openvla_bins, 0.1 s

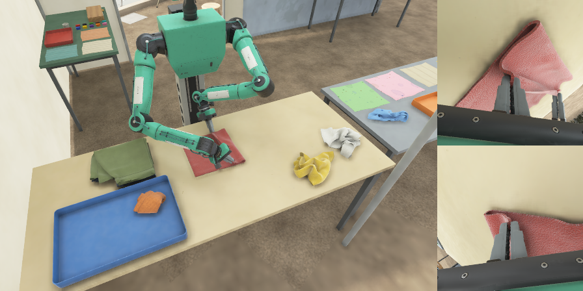R 65 78 1393, 61 36 70, -71 65 29, 4. L -40 -89 1550, 31 93 21, 72 -8 -69, 3. Base. Camera 1870, -2 -70 -72

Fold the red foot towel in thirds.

127 130 129 128 129 127 0 126 131 129 128 134 129 1 128 128 128
